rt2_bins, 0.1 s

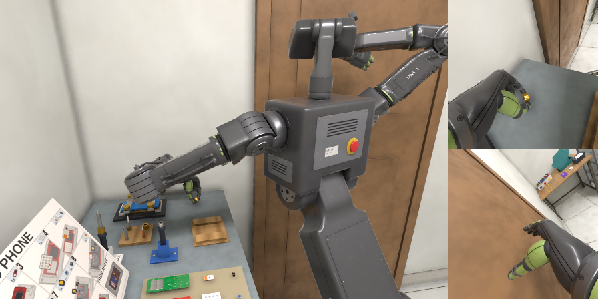R 216 -383 585, 82 -55 -14, -57 -80 -20, 96, tips 15 -12 123, 21 106 124, 4 106 125, -13 107 122, -28 104 102. L 419 247 26, -19 -13 -97, -57 82 0, 10, tips 15 -30 124, 15 -65 125, 6 -45 62, -10 -41 56, -22 -42 51. Base. Camera -529 609 578, 84 -45 -32, -48 -88 -2

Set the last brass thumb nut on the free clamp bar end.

0 128 128 128 128 128 128 0 128 128 128 128 128 128 128 128 128 128 128 128 128 128 128 128 127 128 135 118 128 255 128 128 128 128 128 128 128 128 128 128 128 128 128 128 128 128 128 128
